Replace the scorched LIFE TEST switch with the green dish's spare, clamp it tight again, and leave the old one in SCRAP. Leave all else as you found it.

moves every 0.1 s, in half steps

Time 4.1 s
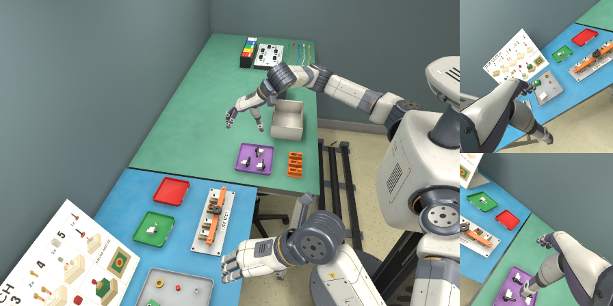C542 R512657461500600500402500519096t515488623i521606624m504606625r487607622l472604602e584640518 L514658330500600500598500482096t515512623i521394624m504394625r487393622l472396602e584658277

hold
hold
Li501500500r500511501l500502501
Li502500500m501500500r500542494l502524507
Li502500500m502500500r502563467l506554496
Lr503549448l507560468
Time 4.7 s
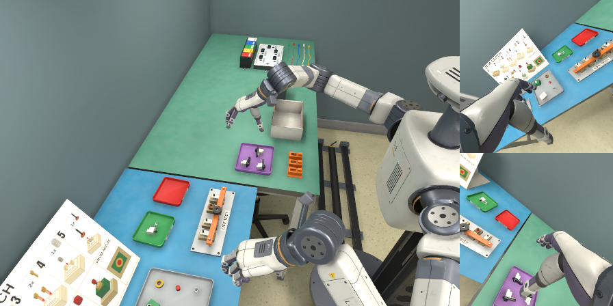C542 R512657461500600500402500519096t515488623i521606624m504606625r487607622l472604602e584640518 L514658330500600500598500482096t515512623i523395624m505394625r489452601l476440605e584658277

Ll505536455
Ll501509466
Ll500499485
Lr500499495
R500498500 Ll500500497
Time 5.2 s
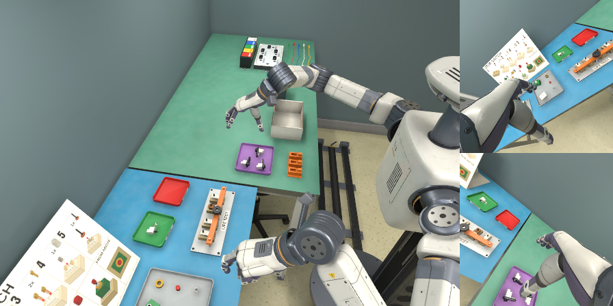C542 R512657461500600500402500519096t515488623i521606624m504606625r487607622l472604602e584640518 L514658330500600500598500481096t515512623i523394624m506394625r490461569l479461561e584658277

R500494500e500494500 L500502500r500500498e505494497
R500488500e500486500 Lr500500499e509488496
R500482500e500480500 Le514482492
R500476500e500476500 Le518476491
R500470500e500472500 Le520472490
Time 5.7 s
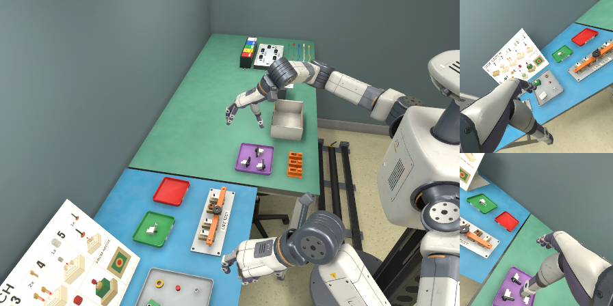C542 R512652461500600500402500519096t515488623i521606624m504606625r487607622l472604602e584636518 L514658330500600500598500482096t515512623i523394624m506394625r490460566l478461559e586655276

R500464500e500464500 Le522464490
R500462500e500462500 Le523462488
R500460500e500460500 Le523458488
R500458500e500460500 Le522460490
R500458500e500458500 Le522454490
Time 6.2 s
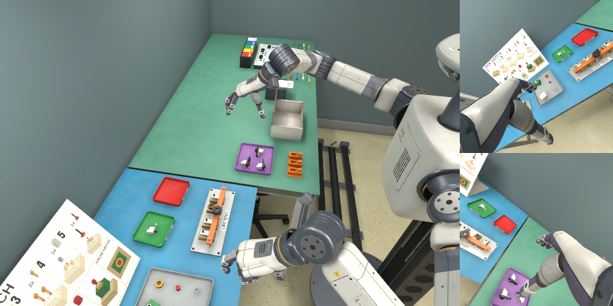C542 R512641461500600500402500519096t515488623i521606624m504606625r487607622l472604602e584626518 L514658330500600500598500481096t515512623i523394624m506394625r490460566l478461559e591645273

R500458500e500456500 Le522450490
R500458500e500456500 Le520448490
R500460500e500460500 Le518454493
R500462500e500462500 Le515456495
R500466500e500464500 Le513456494
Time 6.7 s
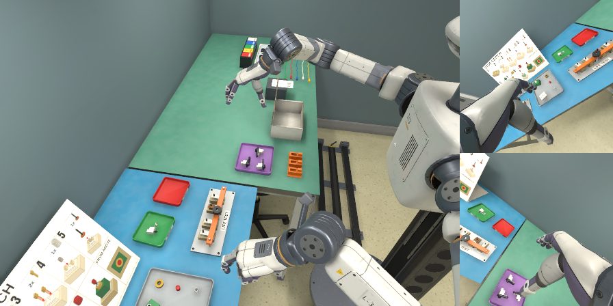C542 R512631461500600500402500519096t515488623i521606624m504606625r487607622l472604602e584615518 L514658330500600500598500482096t515512623i523394624m506394625r490460566l478461559e596633271

R500472500e500470500 L500500500e511464496
R500478500e500476500 Le507474497
R500482500e500482500 L500498500
R500488500e498488498
hold
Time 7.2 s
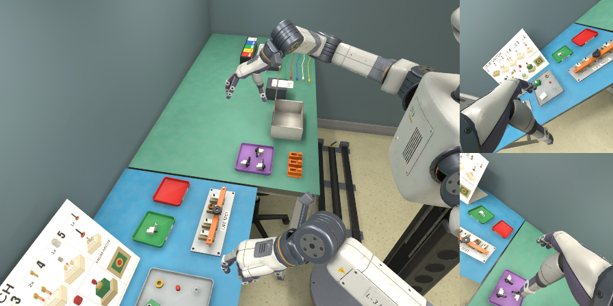C542 R512626461500600500402500519096t515488623i521606624m504606625r487607622l472604602e584609518 L514658330500600500598500481096t515512623i523394624m506394625r490460566l478461559e598626270

R500498500
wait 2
B500500497
B500500488
B500501473
B500502458
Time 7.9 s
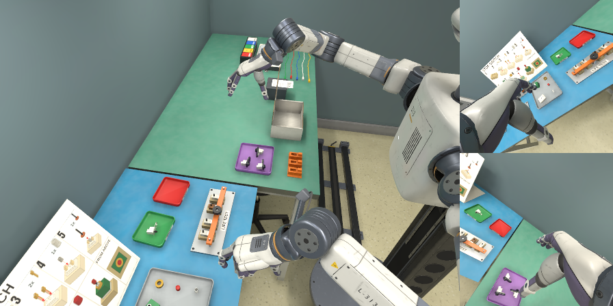C542 R514626466500600500403500522096t515488623i521606624m504606625r487607622l472604602e588609520 L511658335500600500598500478096t515512623i523394624m506394625r490460566l478461559e593626272

B500502446
B500502437
B500502429
B499502425
B499502426
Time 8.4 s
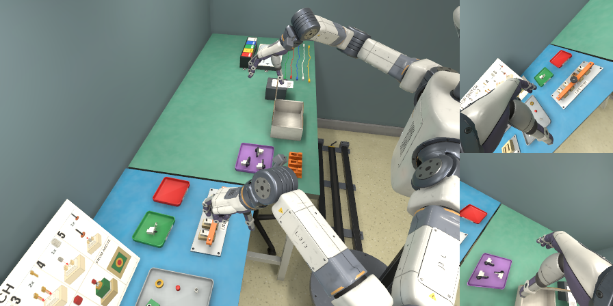C542 R532626496500600500410500544096t515488623i521606624m504606625r487607622l472604602e617609531 L499658369500600500590500456096t515512623i523394624m506394625r490460566l478461559e564626289

B500502429
B500502435
B499501447
B499501459
B500501474
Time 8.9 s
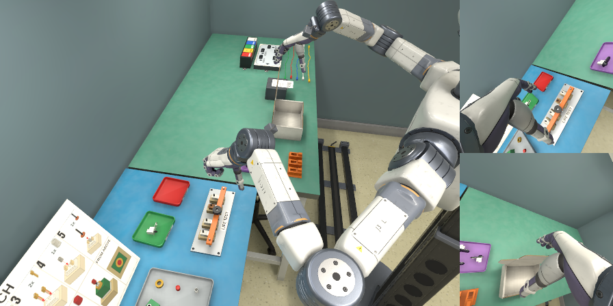C542 R556626519500600500422500563096t515488623i521606624m504606625r487607622l472604602e647609535 L496658403500600500578500437096t515512623i523394624m506394625r490460566l478461559e542626310

B500501488
hold
hold
hold
hold
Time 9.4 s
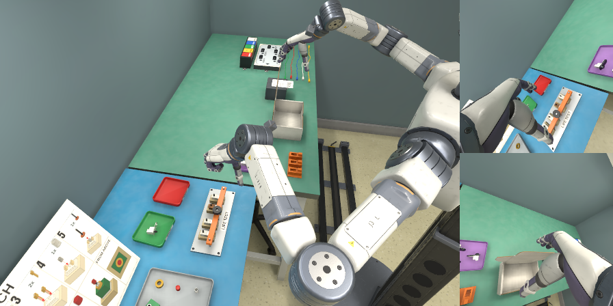C542 R558626520500600500424500565096t515488623i521606624m504606625r487607622l472604602e649609535 L496658405500600500576500436096t515512623i523394624m506394625r490460566l478461559e540626312

hold
hold
hold
hold
hold
hold
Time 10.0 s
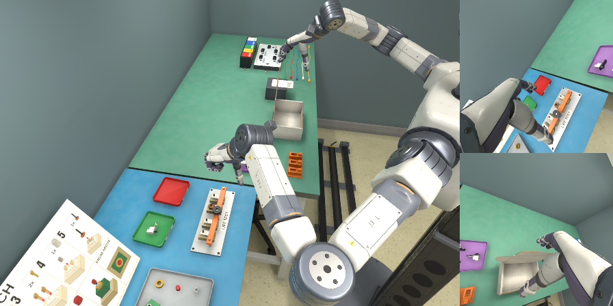C542 R559626521500600500424500565096t515488623i521606624m504606625r487607622l472604602e649609535 L496658406500600500576500436096t515512623i523394624m506394625r490460566l478461559e540626312

Le499516504
Le499538511
Le499554517
Le500558519
Le501566527
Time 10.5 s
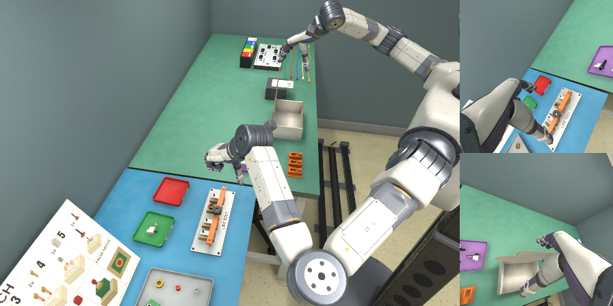C542 R559626521500600500424500565096t515488623i521606624m504606625r487607622l472604602e649609535 L496658406500600500576500435096t515512623i523394624m506394625r490460566l478461559e540635315

Le501574535
Le503576541
Le503562539
hold
hold
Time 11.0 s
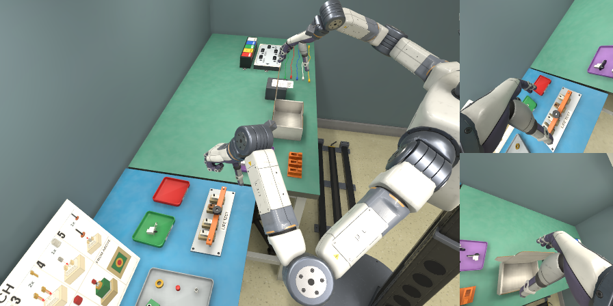C542 R559626521500600500424500565096t515488623i521606624m504606625r487607622l472604602e649609535 L496658406500600500576500436096t515512623i523394624m506394625r490460566l478461559e540651323

hold
L498518501500506500500t500496501i500506501m500505500
L492538501500514500500t500488501i500515501m500512500
L488554502500522500500t500488501i500514501m500512500
L485562501500526500500t500487500i501511500m500512500
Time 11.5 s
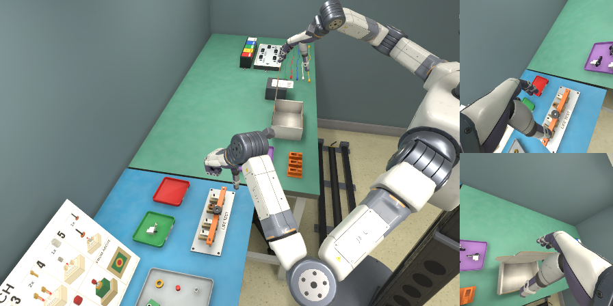C542 R559626521500600500424500565096t515488623i521606624m504606625r487607622l472604602e649609535 L495663406500600500572500431085t515504624i523406626m506403625r490460566l478461559e543653322

L485568501500526500500t500488500i501511500m500512500
L487568500500526500500t500487500i500511500m500512500
L488566502501526502500t500488500i500510500m500512500
L486568503500526500500t500494500i500502500m500503500
L485566501500526500500t501476496i499511498m500511497r500499498l501499498
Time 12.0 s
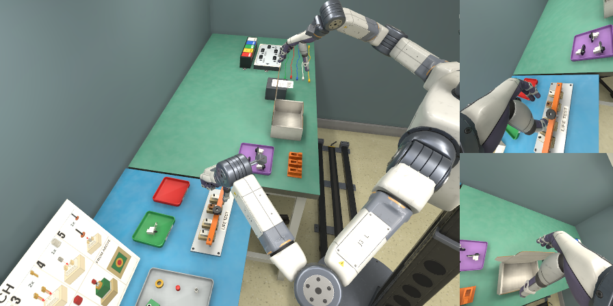C542 R559626521500600500424500565096t515488623i521606624m504606625r487607622l472604602e649609535 L491680406500600500553500415048t515485624i524423626m506421625r490460566l478461559e547658321

L487560500500526500500t500500499i500502500m500501500r500499500l501500500
L492554501500526500500t501482496i499512498m500512498r500500499l500500499
L494544500501526502500t499509501i500497500m500499501r500500501l500500501
L498534501501522502500
L500524500502518499500r500500501
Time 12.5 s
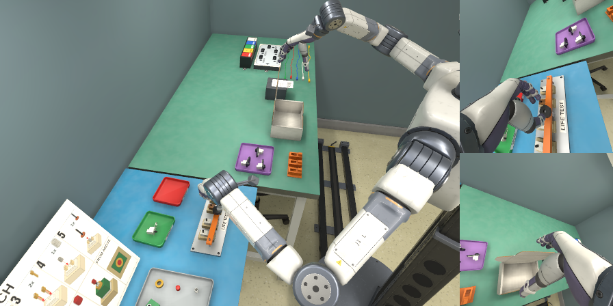C542 R559626521500600500424500565096t515488623i521606624m504606625r487607622l472604602e649609535 L489695406500600500530500405036t515478623i523427625m506427625r490459566l479461559e548661323

L500514500502512499500t500504501
L498504501500504500500i500499501
hold
hold
hold
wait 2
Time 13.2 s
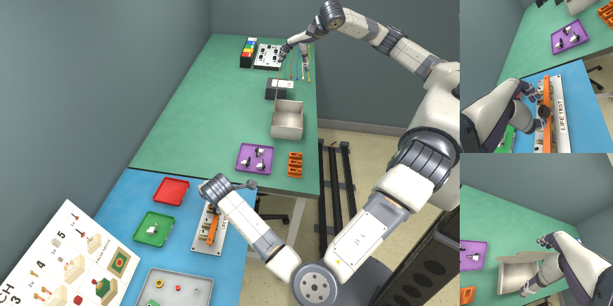C542 R559626521500600500424500565096t515488623i521606624m504606625r487607622l472604602e649609535 L488697406500600500525500403042t515482624i523424626m506425625r490460566l479461559e547662324

L501512496t501495499i500503499m500501500
L499524492t501485498i500508499m500506499r500500498l500500499
L500530494t501493499i500504499m500503499r500500499l501500500
L501526497t501485497i499508499m500508498r500500498l500500498
Lt499508501i500497500m500498501r500500501l500500501
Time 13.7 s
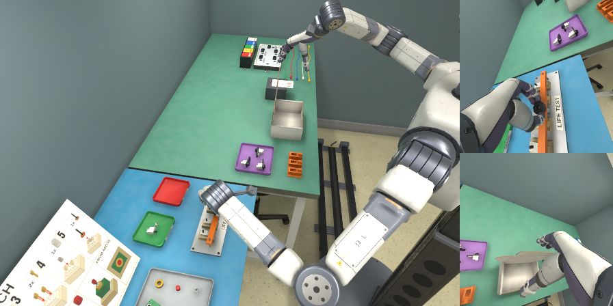C542 R559626520500600500424500565096t515488623i521606624m504606625r487607622l472604602e649609535 L488702405500600500526500403026t515472623i523431625m506431624r490460564l479461558e549663324

L501506502t499509502i501496501
Lt499510502i501496501m501495502
Lt502480495i499509498m500509497r500500499l500500499
Lt505457483i498521494m499520492r500500497l500500497
Lt500495500i500504500m500504500r500500501l500500501
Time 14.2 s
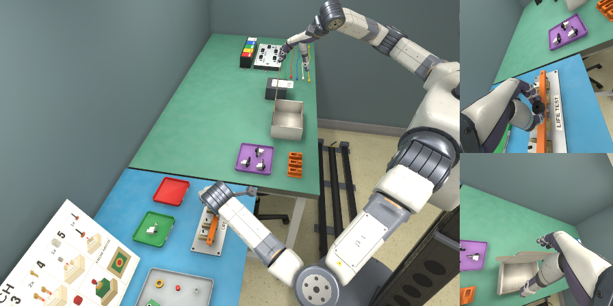C542 R559626520500600500424500565096t515488623i521606624m504606625r487607622l472604602e649609535 L488703405500600500526500403023t515471623i524432624m505433623r490460564l479461558e549663324

Lt501488497i499505499m500504499r500500501l500500501
Lt504468487i498516496m500514495r500500499l500500499
Lt507451471i497525490m499523489r500500497l501500497
L500500500500494500500t507451470i497525490m499523489l501499497
L499500503500482500500t508450469i495527489m500524488r500500497l501499498
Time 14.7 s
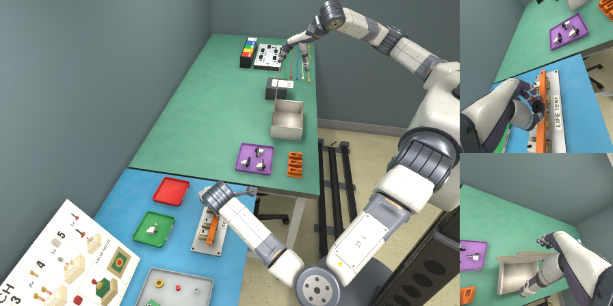C542 R559626520500600500424500565096t515488623i521606624m504606625r487607622l472604602e649609535 L489703405500600500529500404019t515469623i525434625m502436623r490460563l479460556e549663323

L499498503500468500500t508452470m503522489l500499498e514512497
L497498503500454500500t507454473i497526490m502521490r500500497l500500498
L503500503500438500500t505456476i502523491m498519491r500500497l500500498
L505500503500424500500t505460480i501520493m497516493l500499498
L503500503500410500500t506466486i500516495m497514495r499499497l500499498e530552532
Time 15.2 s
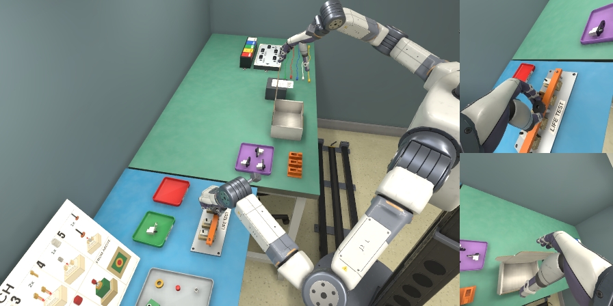C542 R559626520500600500424500565096t515488623i521606624m504606625r487607622l472604602e649609535 L488703405500600500572500431021t511470623i523434625m507434624r491460558l479459553e554668323

L501500502500398500500t508471489i499514496m498513495l500499498
L499500503500388500500t509475491i499512497m499511496
L499500503498386501500t508477492i498510497m499509497r500499499
L499500503498384501500r500498499
L499500503498386501500t507472490i498513496m499510496
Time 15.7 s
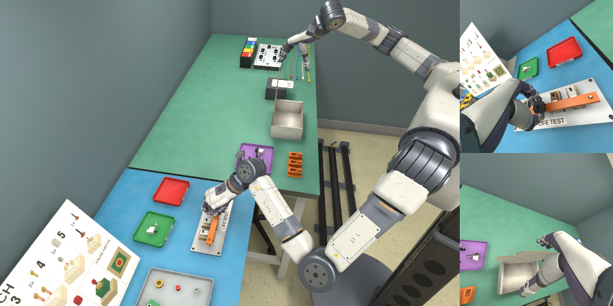C542 R559626520500600500424500565096t515488623i521606624m504606625r487607622l472604602e649609535 L489703405501600500597499523022t513471624i523433625m506435624r490458556l478459551e559683344

L497500503498392501500t508467487i498515495m499512495
L496500501498408501500t508464484i498517494m499513494
L496500501500432500500e507512597
L496500499500456500500e525516591
L496500499498476501500t509464484e523512566
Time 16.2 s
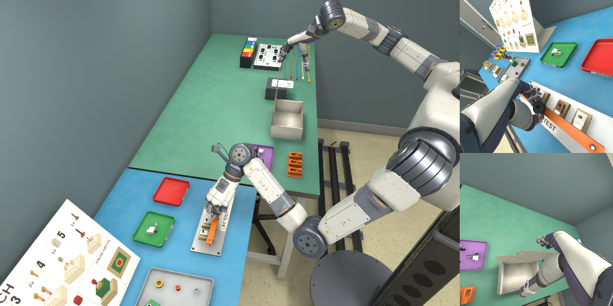C542 R559626521500600500424500565096t515488623i521606624m504606625r487607622l472604602e649609535 L489703405501600501565499576021t513471624i523434625m505436624r490457556l478459551e560688371

L496500499498488501500
Lt509465485m500512495
L496500499
Lt509467486i498516495
hold
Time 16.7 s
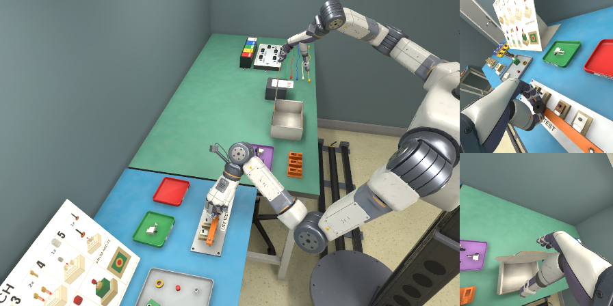C542 R559626521500600500424500565096t515488623i521606624m504606625r487607622l472604602e649609535 L489703405501600500562499578021t514471624i523434625m506436624r490457556l478459551e562689375

Lt509468487i498515496m500511496
L494498500501482502500t508473490i499512496m500508497e514500548
L493498498501448502500t507476492i499511497m500506498e530492621
L493500498500420500500t506481494i499508498m500503499e527468662
L493500498498402501500t506482495i499506498m500502499e508436666
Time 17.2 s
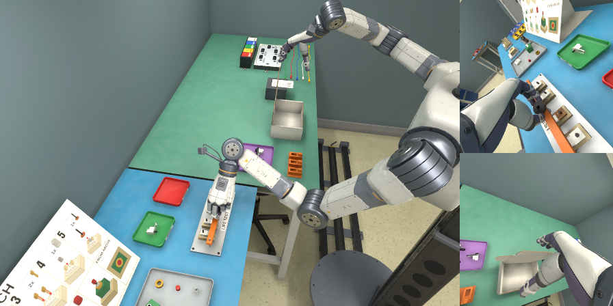C542 R559626521500600500424500565096t515488623i521606624m504606625r487607622l472604602e649609535 L489703405500600502535498594022t514472624i523434625m506436624r490457556l478459551e566687395

L493500498498392501500t507483495m500502499e484408653
L494500496498388501500t507481494e462388629
L494500496497392499500t506481494m500504498e446378595
L497500497496418499500t503492498i500503499m500502499e450402553
L497500499496450499500t500501500i500499500m500499500e465438522
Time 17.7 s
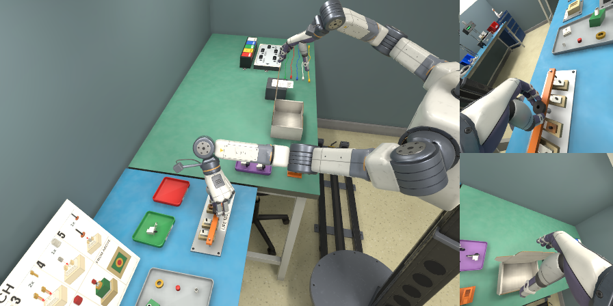C542 R559626521500600500424500565096t515488623i521606624m504606625r487607622l472604602e649609535 L489703406500600500445500583024t514472624i523433625m506435624r490457556l478459551e558661424

L497500497498484501500t500504500i500498500m500497500
L498500494500512500500t501505500i500496500m500496500e509514495
L499500496500552500500t502506500i500495500m500494500r500501504l500500502e537560479
L499500498500590500500i500497501m500496501l500501503e558598453
L501500502500610500500t501501500r500503504l501502506e562614422
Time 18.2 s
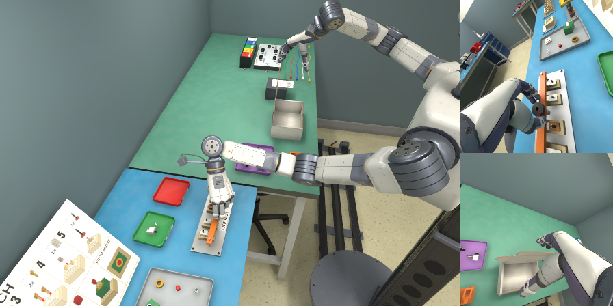C542 R559626521500600500424500565096t515488623i521606624m504606625r487607622l472604602e649609535 L488703405500600500483500598037t515480624i523428625m506428625r490458559l478459554e563669420

L500500500500612500500r500501505e548608391
L501502502500614500500m501500500r500501505l500500503e534596370
L501502502500616500500r500499503l500500502e535574378
L501500502500616500500r500500502
L500498500502614499500r500500502e527538392
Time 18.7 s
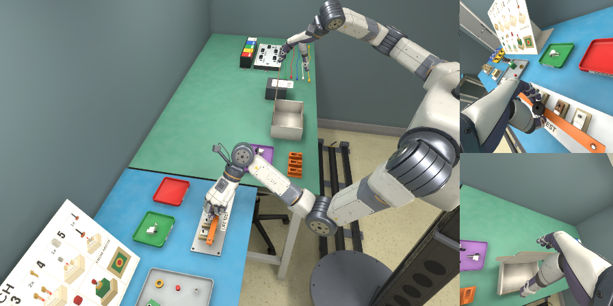C542 R559626521500600500424500565096t515488623i521606624m504606625r487607622l472604602e649609535 L488703406501600500576500565036t515479624i523428626m507428625r490460565l479460559e573691391

L499498498501614502500l500500501e495524348
L499498498501616502500e480508336
L499500496502614499500
L497498497504614499500
L496496499502614499500
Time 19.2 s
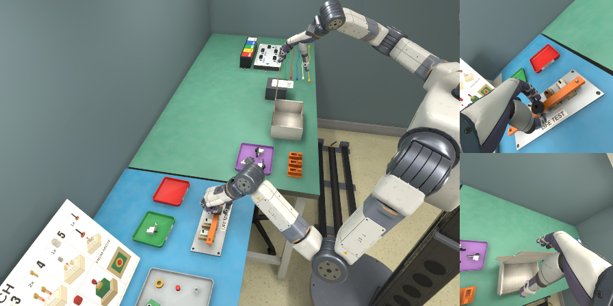C542 R559626520500600500424500565096t515488623i521606624m504606625r487607622l472604602e649609535 L489704406500600499594499466036t515479624i523428626m507428625r490460566l478460559e571693356

L495496497502614499500
L494498496502614499500
L492496494504612499500t500497500i501505500m500503500
L492494496504584501500t500495500i501506500m500505500
L493494498504550501500i500506500
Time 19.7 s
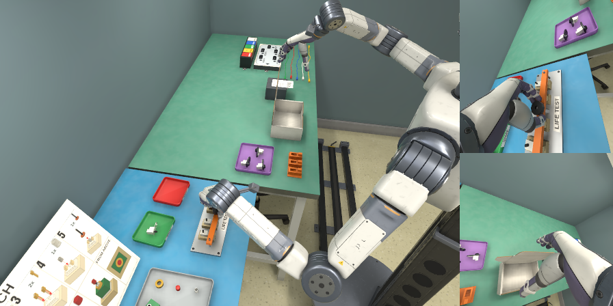C542 R558626520500600500424500565096t515488623i521606624m504606625r487607622l472604602e649609535 L489703405500600499531499405029t515475624i524433626m507431625r490460566l478460559e558681338

L496496499502514499500t500496500i500504500m499500500
L497496499502484499500t500496500m500499500e509508508
L497498499500446500500t501485496i499509497m500508497r500500499l501500499
L497500499500410500500t503471489i497516494m499515494r500500497l501500497e551542525
L497498499500388500500
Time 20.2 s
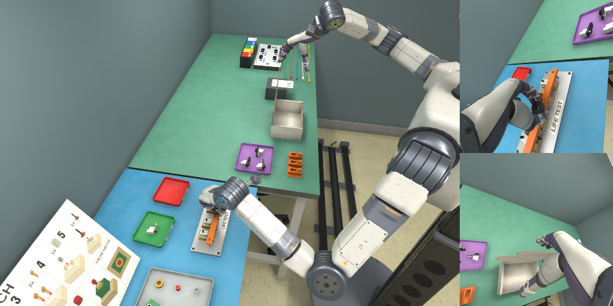C542 R559626521500600500424500565096t515488623i521606624m504606625r487607622l472604602e649609535 L489703405501600500567499426023t515472624i524435625m506433625r490460564l479460557e562684341

L497498499500384500500t503471488i497516494m499515494r500500497l500500497
L497498499500386500500t503469487i497518493m500516494r500500497e538538588
L497498499498386501500t504468486i497519493r500500497l500500498
L497498499498384501500t504467486m500516494r500500497l501499498
L499498498498382501500t503471488i498517494m500515494r500500497l501499498e492504602
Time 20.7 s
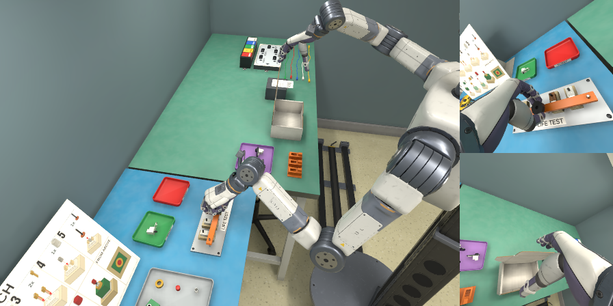C542 R559626521500600500424500565096t515488623i521606624m504606625r487607622l472604602e649609535 L489703406501600501598499520022t516471624i524435625m505433625r490460560l479460554e572694364

L499498498498382501500t502474490i498515495m500512495l500499498e473488587
L499498496498384501500t501478492i498514496m500511496r500499498l500500498
L499498496498384501500t501480493i497512496m500510496r500499498l500499498
L497496497498384501500t500487497i498508498m501506499e488456646
L498496494500384500500t499489497i498507498m501505499r499499499l500499499e496434670
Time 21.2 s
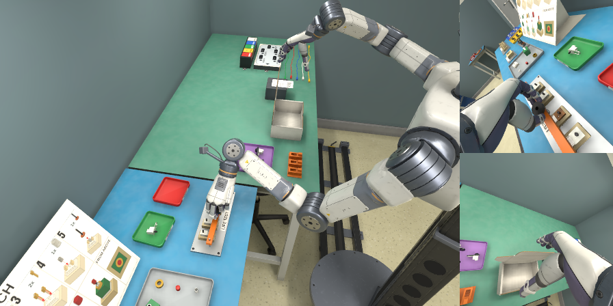C542 R559626521500600500424500565096t515488623i521606624m504606625r487607622l472604602e649609535 L488703405500600501540499592023t515474624i524437625m506434625r490459557l479458551e566688392

L501498497499386498500t501486496i499506498e487408667
L501498497497390499500t502484496m500505498r500499499e467390632
L501498497497390499500t502484496i499507498e447376600
L502498499498414501500t500493498i499503499m500503499e450398559
L503498501498448501500t500501500i499500500m500500501r500500501e467438526
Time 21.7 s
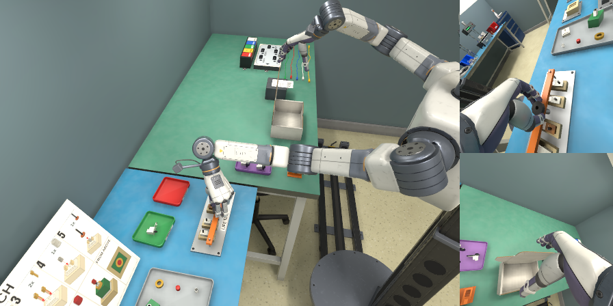C542 R558626520500600500424500565096t515488623i521606624m504606625r487607622l472604602e649609535 L488703405500600501445500583025t515473624i524435625m506433625r490458556l478458551e558661424

L502498499498482501500t499504500i500498500m500498500
L501498497500510500500t499505500i500497500m500496500e507514496
L499500498500550500500t500506500i500494499m500495499r500501502l500501501e533556480
L499500496500586500500t500503500i499494499l500502505e557596455
L499500496500608500500t501501500i500496500m500499500r500501506l500501504e563616424
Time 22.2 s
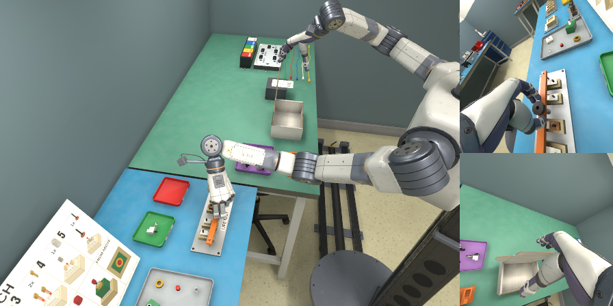C542 R559626521500600500424500565096t515488623i521606624m504606625r487607622l472604602e649609535 L488703405500600500480500598037t514480624i524428625m507427625r490459559l478460554e562668421

L499500498501614502500i500499500l500501503e550612392
L500502500501616502500r500500503l501502503e537598367
L503502501500616500500t500499500i500501500r500500502l501502503e533576375
L501502502500616500500r500500502
L498500501500616500500l500500502e529542393
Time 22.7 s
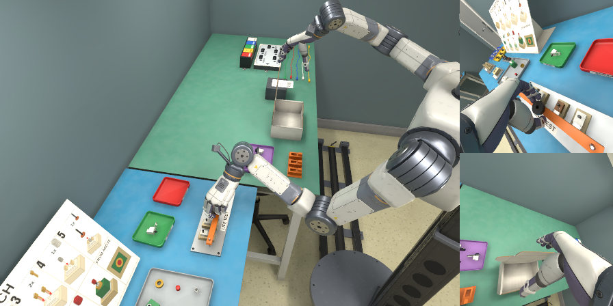C542 R559626521500600500424500565096t515488623i521606624m504606625r487607622l472604602e649609535 L489703406501600500575500567036t515479624i524428625m507428625r490460564l479462558e573691392

L497498497501614502500r500500502e498526351
L499498496503616501500l500499501e482510335
L499500496502616499500
L497498497502614499500
L497496497502614499500
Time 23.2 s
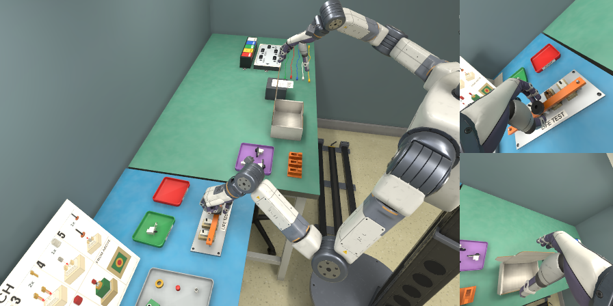C542 R559626520500600500424500565096t515488623i521606624m504606625r487607622l472604602e649609535 L489703406501600498595499468036t515479624i524428625m507428625r490460566l479461559e571693357

L497496497502614499500
L494496496504612501500
L492496496504612501500t500499500i500501500m500502500
L492494496504590501500t500496500i500504500m500505500e447456474
L492494496504556499500m500505500
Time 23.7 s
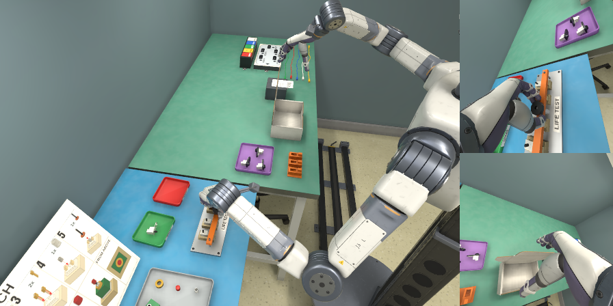C542 R558626520500600500424500565096t515488623i521606624m504606625r487607622l472604602e649609535 L489703405500600499532499405031t515476624i524430625m507431625r490460566l479461559e558681339

L495494497502526499500t500496500i500504500m500505500
Lt500502500i500504500m500504500
L497498499t500499500i500502500m500502499
Lt502477493i498509497m499511495r500500498l500500499
Lt504463486i498516495m499518492r500500497l501500497
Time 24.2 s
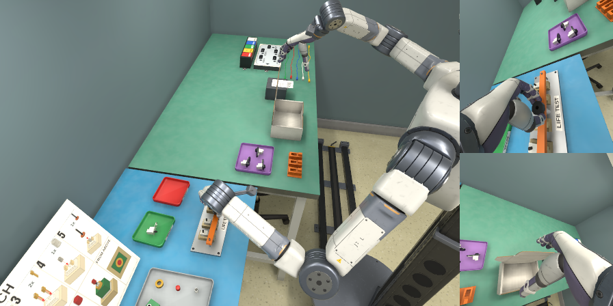C542 R559626521500600500424500565096t515488623i521606624m504606625r487607622l472604602e649609535 L489703405500600500525499403024t516473624i523435625m506434625r490460565l479461559e556680339

Lt503466487i498515495
L498498501500496500500t503463483i498518493m499520491r500500497l501499497
L498498501500486500500t502467485i497516494m499518492r500500497
L498498501500466500500t502467486l500500498
L498498501500430500500i497515495m500517492r499500497l500500498
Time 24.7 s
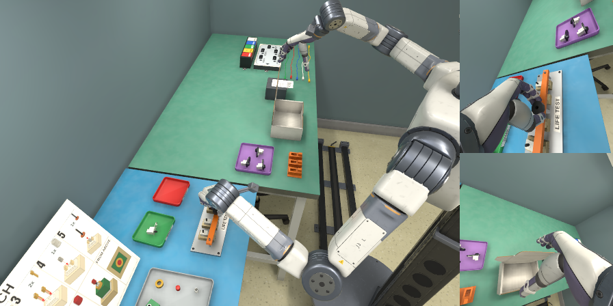C542 R559626521500600500424500565096t515488623i521606624m504606625r487607622l472604602e649609535 L489703405501600499542499409022t516472624i523435624m506435625r491460561l479460554e558681339

L498498501500400500500t502468487l500500498e555546530
L498498501501388502500t501472489i499512496m500514494r500499497l500499498
L497498499501384502500t500474490i499511496l500499498
L497498499498384501500t500476492i499510497m499513495r500499498
L497498499498386501500t501478493i498509497m499512495r499499499l500499499
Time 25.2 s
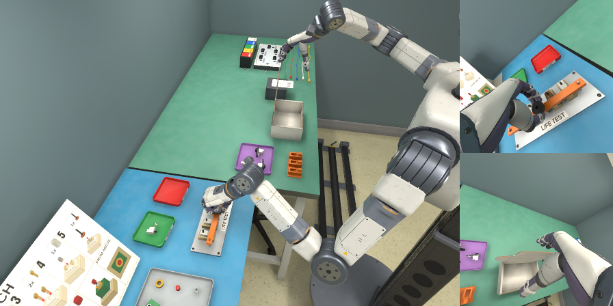C542 R559626521500600500424500565096t515488623i521606624m504606625r487607622l472604602e649609535 L489703406501600500599499488023t515472624i524436624m507434625r490459557l479459552e570692354

L497498499498386501500t501480493i498508497r499499499
L499498498498384501500t501482495i499506498m499510496r500499499e487496599
L499498498498384501500t501485496i499505499m499509497r500499499e471484590
L499498496498384501500t501480494i499508498m499512496r500499499
L499498496500384500500t502478493m499512495e480466623
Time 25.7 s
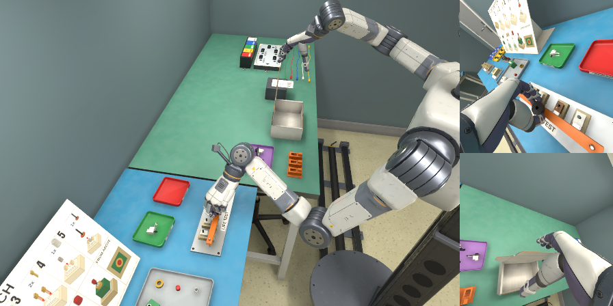C542 R558626521500600500424500565096t515488623i521606624m504606625r487607622l472604602e649609535 L488703406500600501560499580023t515473624i524436625m506435625r490457556l478458551e567691381

L498496494500384500500t502477492i498509497e496448658
L499498496498386501500e496424670
L501498497497388499500t502473491i499510497m500514495e479400651
L501498497497390499500t503472490i499511497e459384615
L501498497497398499500t502479494i499508498m500511496e447384581
